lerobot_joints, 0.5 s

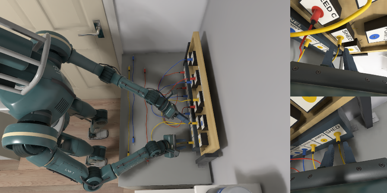R joints 36 24 -40 74 23 -38 -136, 673 -171 74, 79 22 -57, 1 -94 -35, 25. L joints 44 -5 -38 65 11 -38 -113, 682 -75 177, 80 -45 -40, 0 -67 74, 25. Torso joints 425. Base. Camera 492 -411 1173, -1 43 -90, 100 -3 -3
{"right_j1.pos": 36.3, "right_j2.pos": 23.5, "right_j3.pos": -39.6, "right_j4.pos": 73.9, "right_j5.pos": 23.4, "right_j6.pos": -38.0, "right_j7.pos": -136.2, "right_grip.pos": 23, "left_j1.pos": 44.1, "left_j2.pos": -4.7, "left_j3.pos": -37.8, "left_j4.pos": 65.2, "left_j5.pos": 11.3, "left_j6.pos": -38.1, "left_j7.pos": -113.3, "left_grip.pos": 23, "t1.pos": 424.9, "forward.pos": 0.0, "left.pos": 0.0, "turn_left.pos": 0.0}

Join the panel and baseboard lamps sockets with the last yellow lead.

{"right_j1.pos": 30.4, "right_j2.pos": 29.3, "right_j3.pos": -41.1, "right_j4.pos": 87.7, "right_j5.pos": 16.7, "right_j6.pos": -42.8, "right_j7.pos": -126.0, "right_grip.pos": 37, "left_j1.pos": 36.7, "left_j2.pos": -2.6, "left_j3.pos": -38.3, "left_j4.pos": 79.9, "left_j5.pos": 5.0, "left_j6.pos": -46.2, "left_j7.pos": -109.2, "left_grip.pos": 31, "t1.pos": 425.0, "forward.pos": 0.0, "left.pos": 0.1, "turn_left.pos": 0.0}
